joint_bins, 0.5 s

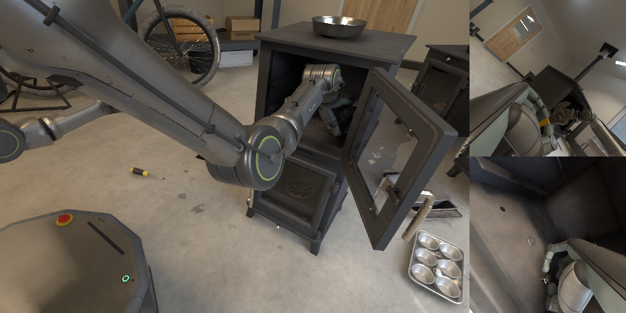R joints 34 22 69 8 -58 -16, 813 -439 513, 15 -38 -91, 97 22 6, 3, tips 8 40 128, 33 69 130, 7 52 82, -12 49 74, -26 49 66. L joints 6 -6 91 87 -51 -5, 581 -13 598, 0 -100 0, -98 0 -18, 4, tips 21 -38 129, 22 -67 130, 8 -53 74, -12 -52 66, -26 -50 60. Torso joints 461. Camera 56 -580 921, 66 46 -59, 59 -81 3

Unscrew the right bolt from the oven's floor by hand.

128 128 128 128 128 128 8 139 131 127 119 125 127 128 128 128 128 128 128 128 128 128 128 128 128 128 128 128 0 128 128 128 128 128 128 128 128 128 128 128 128 128 128 128 128
